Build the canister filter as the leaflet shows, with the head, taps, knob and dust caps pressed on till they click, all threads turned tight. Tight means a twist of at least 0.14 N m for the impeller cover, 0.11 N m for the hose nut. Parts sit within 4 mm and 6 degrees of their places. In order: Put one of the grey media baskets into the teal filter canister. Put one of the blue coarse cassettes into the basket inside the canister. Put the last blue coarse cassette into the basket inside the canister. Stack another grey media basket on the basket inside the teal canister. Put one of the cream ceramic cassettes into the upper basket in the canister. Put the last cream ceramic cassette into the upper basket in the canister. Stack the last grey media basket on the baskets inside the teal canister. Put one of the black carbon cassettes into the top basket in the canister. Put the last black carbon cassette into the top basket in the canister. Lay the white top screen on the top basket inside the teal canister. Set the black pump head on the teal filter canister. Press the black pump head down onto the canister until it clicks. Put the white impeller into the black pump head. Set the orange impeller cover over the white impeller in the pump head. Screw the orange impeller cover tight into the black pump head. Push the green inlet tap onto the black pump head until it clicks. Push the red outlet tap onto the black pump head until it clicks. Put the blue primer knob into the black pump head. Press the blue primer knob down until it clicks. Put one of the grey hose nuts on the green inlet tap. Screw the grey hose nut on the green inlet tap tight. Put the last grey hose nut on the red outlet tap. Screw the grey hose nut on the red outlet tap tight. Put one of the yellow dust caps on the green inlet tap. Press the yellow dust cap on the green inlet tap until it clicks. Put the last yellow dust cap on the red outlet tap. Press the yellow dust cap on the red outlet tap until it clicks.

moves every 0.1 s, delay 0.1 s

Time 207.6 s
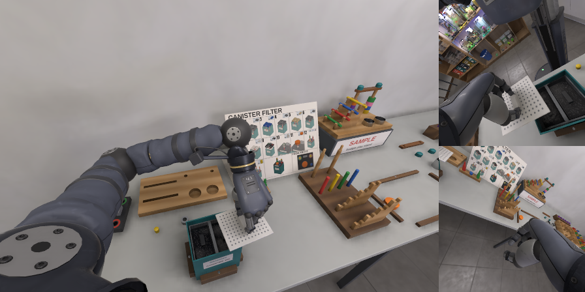C539 R624585251500600500503500600005t515532625i515561626m507544574r490540566l479539560e610541149 L510611317501600501466500594017t515475624i515431625m506455563r490457556l478458551e428585338 E533539

L461507497499504501500
L477516498500503501500
L491521499
L499515500
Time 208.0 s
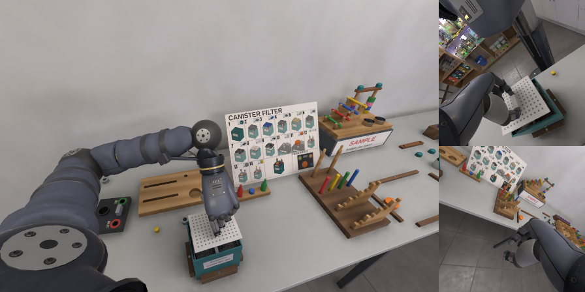C539 R624585251500600500503500600005t515532625i515561626m507544574r490540566l479539560e610541149 L496615315500600501472499596017t515475624i515431625m506455563r490457556l478458551e417583333 E533539

hold
hold
hold
L500504500499500499500
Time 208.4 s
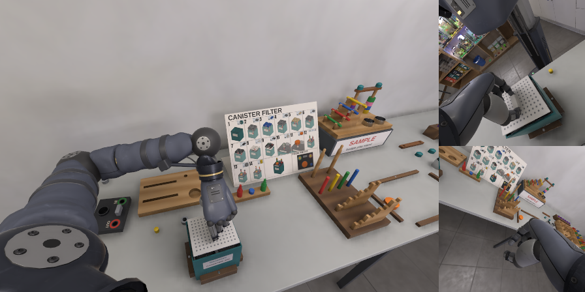C539 R624585251500600500503500600005t515532625i515561626m507544574r490540566l479539560e610541149 L496618315499600500472499596017t515475624i515431625m506455563r490457556l478458551e416584333 E533539

L500508501499499499500
L500511501
L500512500
L500510499
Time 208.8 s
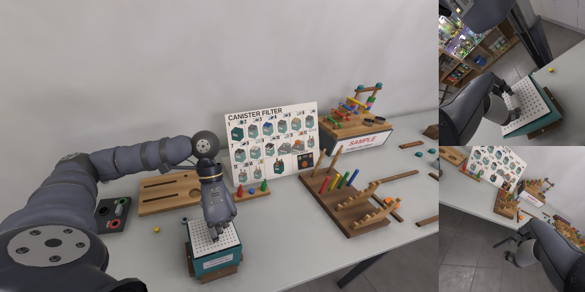C539 R624585251500600500503500600005t515532625i515561626m507544574r490540566l479539560e610541149 L496621316500600499471501596017t515475624i515431625m506455563r490457556l478458551e416585331 E533539

L500507500
L500506500
L500505500
L500503500
